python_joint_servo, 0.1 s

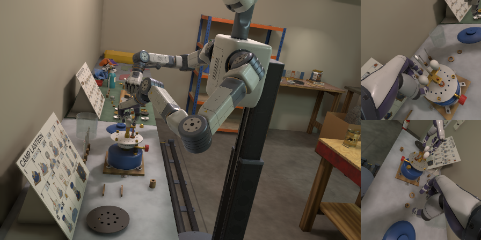R joints 27 66 -32 111 95 -69 -47, 445 -274 1062, -1 0 -100, 26 97 0, 28, tips 15 17 125, 15 76 125, 6 44 74, -10 40 66, -21 39 59. L joints 45 37 -62 119 39 -67 43, 475 34 1047, -4 -16 -99, -86 50 -5, 22, tips 15 -21 124, 15 -72 126, 7 -43 74, -10 -41 65, -21 -39 59. Torso joints 863. Base. Camera 513 1325 1538, -19 -92 -33, -98 14 15
right.servo_j([0.463, 1.149, -0.553, 1.932, 1.664, -1.197, -0.821])
right.gripper.move(0.028)
right.move_thumb(0.015, 0.017, 0.125)
right.move_index(0.015, 0.076, 0.125)
right.move_middle(0.006, 0.044, 0.074)
right.move_ring(-0.010, 0.040, 0.066)
right.move_little(-0.021, 0.039, 0.059)
left.servo_j([0.777, 0.654, -1.086, 2.081, 0.675, -1.171, 0.758])
left.gripper.move(0.022)
left.move_thumb(0.015, -0.021, 0.124)
left.move_index(0.015, -0.072, 0.126)
left.move_middle(0.007, -0.043, 0.074)
left.move_ring(-0.010, -0.041, 0.065)
left.move_little(-0.021, -0.039, 0.059)
torso.move(0.863)
base.move(0.000, 0.000, 0.000)

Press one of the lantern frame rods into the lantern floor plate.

right.move_middle(0.006, 0.044, 0.073)
left.servo_j([0.807, 0.653, -1.069, 2.103, 0.707, -1.210, 0.764])
left.move_index(0.015, -0.073, 0.126)
left.move_ring(-0.010, -0.040, 0.065)
